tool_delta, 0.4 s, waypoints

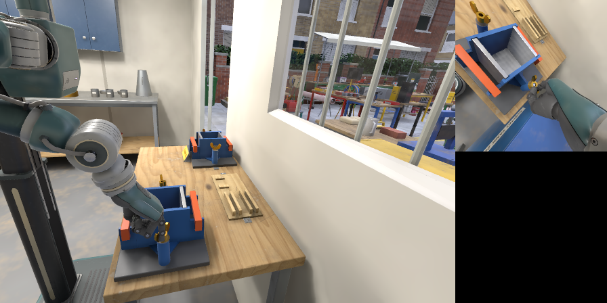R -178 356 360, -26 95 -19, 82 32 47, 0, tips 32 78 94, 11 108 121, 5 40 64, -10 38 59, -22 37 54. Base. Camera 478, 2 38 93, 100 -6 0

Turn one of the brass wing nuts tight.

R515500502502501493500t500500500i526476505m500500500r500500501l500500500 B500500500
